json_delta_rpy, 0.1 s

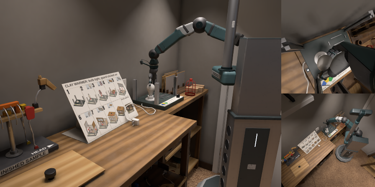R 210 600 115, -60 9 -80, 79 -13 -60, 75, tips 15 1 125, 21 91 126, 4 92 126. Base. Camera -1246 591 471, 96 5 -27, 6 -100 0

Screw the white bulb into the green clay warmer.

{"arm": {"position": {"x": 0.1, "y": 0.4, "z": 1.0}, "rotation": {"roll": -0.1, "pitch": 0.1, "yaw": 11.5}, "grip": 0.78}}
